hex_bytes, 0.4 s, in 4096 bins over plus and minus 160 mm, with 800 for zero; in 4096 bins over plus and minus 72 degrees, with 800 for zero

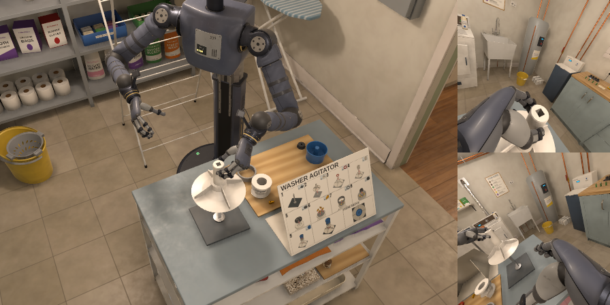R -265 1165 1232, 84 47 -27, -30 0 -95, 96, tips 15 -12 123, 21 106 124, 4 106 125, -13 107 122, -28 104 102. L -12 1135 975, -79 59 -14, -18 0 98, 33, tips 15 -23 124, 23 -71 125, 6 -71 125, -10 -43 56, -22 -41 51. Base. Camera 1455, 1 73 68, 100 -2 0

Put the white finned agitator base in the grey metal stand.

8008008008008008000008008008008008008008008008008008008008008008006A2803901800800800CE9800800800800800800800800800800800800800800800800800800
